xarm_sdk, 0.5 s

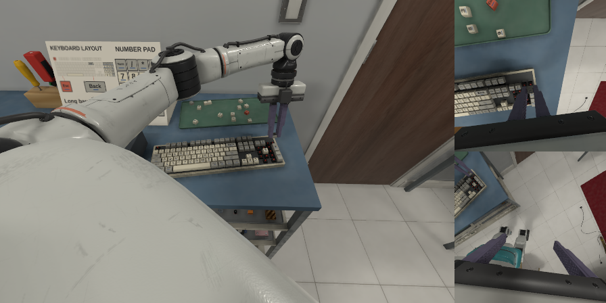R 315 -200 1265, 0 0 -100, 0 -100 0, 128. L 578 229 917, -16 -16 -97, 74 -67 -1, 17. Base. Head 41 49. Camera 129 51 1338, 50 44 -75, 66 -75 0
right.set_servo_cartesian([314.7, -200.4, 1264.8, -180.0, 0.0, 0.0])
right.set_gripper_position(850)
left.set_servo_cartesian([577.7, 228.8, 916.8, -179.6, 13.0, 48.0])
left.set_gripper_position(113)
base.move(0.0, 0.0, 0.0)
head.move(41.2, 48.7)

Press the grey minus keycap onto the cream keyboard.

right.set_servo_cartesian([314.4, -200.0, 1265.1, -180.0, 0.0, 0.0])
left.set_servo_cartesian([577.4, 226.6, 904.1, -180.1, 13.1, 48.3])
left.set_gripper_position(59)
base.move(0.2, -0.1, 0.0)
